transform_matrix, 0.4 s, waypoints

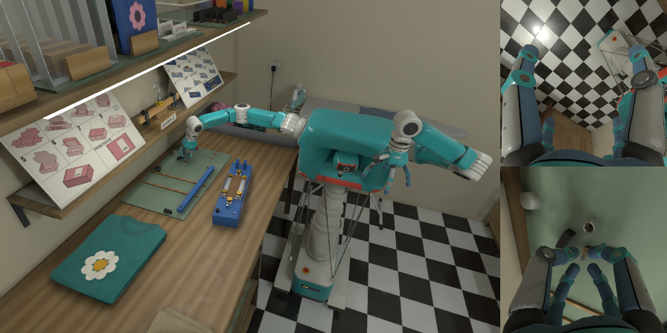R 147 -818 874, -1 -33 -94, 59 76 -27, 20, tips 0 -17 123, 17 0 123, 0 16 123, -16 0 123. L 399 131 1164, 1 0 -100, 0 -100 0, 126, tips 0 73 123, 73 0 123, 0 -73 123, -73 0 123. Base. Camera 1317 -78 1773, -78 -24 -58, -32 95 4
right matrix: -0.811 0.585 -0.008 0.147 0.555 0.765 -0.327 -0.818 -0.185 -0.270 -0.945 0.874; gripper: 0.020; thumb: 0.000 -0.017 0.123; index: 0.017 0.000 0.123; middle: 0.000 0.016 0.123; ring: -0.016 0.000 0.123
left matrix: 1.000 0.001 0.007 0.399 0.001 -1.000 0.003 0.131 0.007 -0.003 -1.000 1.164; gripper: 0.126; thumb: 0.000 0.073 0.123; index: 0.073 0.000 0.123; middle: 0.000 -0.073 0.123; ring: -0.073 0.000 0.123
base: 0.000 0.000 0.000

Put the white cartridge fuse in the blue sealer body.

right matrix: -0.813 0.583 -0.013 0.148 0.570 0.790 -0.227 -0.817 -0.122 -0.192 -0.974 0.860; middle: 0.000 0.017 0.123; ring: -0.017 0.000 0.123
left matrix: 1.000 0.001 0.006 0.399 0.001 -1.000 0.003 0.131 0.006 -0.003 -1.000 1.164
